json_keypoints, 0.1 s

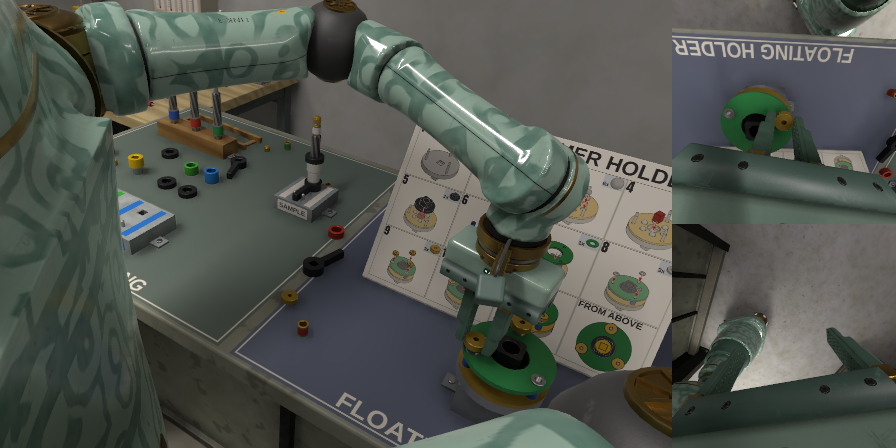R 321 -477 224, 0 0 -100, 0 -100 0, 110. L 492 92 118, 0 0 -100, -60 80 0, 23. Base. Camera 221 -260 526, 21 81 -55, 98 -19 8
{"right": {"points": [320.8, -477.0, 343.6, 320.6, -412.0, 223.6, 320.6, -542.0, 223.7]}, "left": {"points": [492.6, 91.9, 238.0, 479.3, 109.8, 118.1, 505.5, 75.2, 117.9]}, "base": [0.0, 0.0, 0.000]}

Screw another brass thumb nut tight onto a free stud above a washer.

{"right": {"points": [320.4, -476.7, 343.9, 320.3, -411.8, 223.8, 320.3, -541.8, 224.0]}, "left": {"points": [492.9, 91.7, 238.5, 490.8, 102.1, 118.5, 495.0, 82.5, 118.4]}}
